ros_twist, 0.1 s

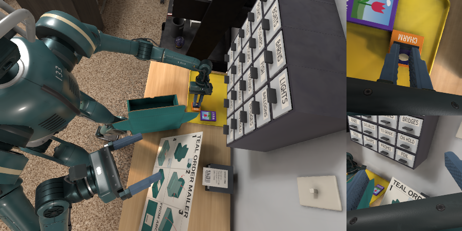R 440 -87 459, 74 67 -7, 65 -67 36, 110. L 571 309 32, 13 -48 -87, -96 -27 0, 16. Base. Camera 477 -143 917, -1 36 -93, 95 29 10

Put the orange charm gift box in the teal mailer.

right_twist: {linear: {x: 0.000, y: 0.000, z: 0.000}, angular: {x: 0.00, y: 0.00, z: 0.00}}
right_gripper: {position: 0.110}
left_twist: {linear: {x: -0.013, y: 0.042, z: 0.099}, angular: {x: 0.00, y: 0.03, z: 0.00}}
left_gripper: {position: 0.054}
cmd_vel: {linear: {x: 0.000, y: 0.000}, angular: {z: 0.00}}
